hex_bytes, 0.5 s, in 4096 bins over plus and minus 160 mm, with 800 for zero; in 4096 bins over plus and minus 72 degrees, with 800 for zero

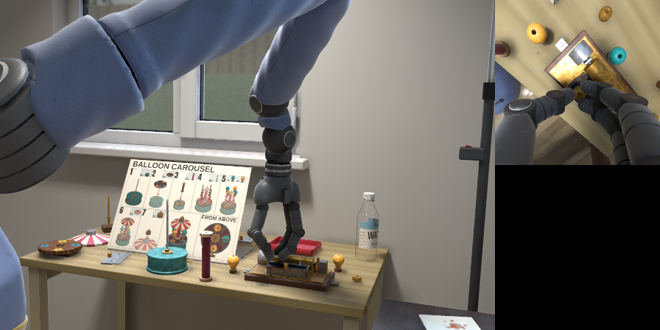R 72 374 1270, 0 100 1, 92 0 40, 5, tips 0 -15 176, 15 13 177, -15 12 177. Camera 446, 0 14 99, 100 -2 0

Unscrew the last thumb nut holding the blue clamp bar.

8047FE7F6804801800FFF800800800800800800800800800
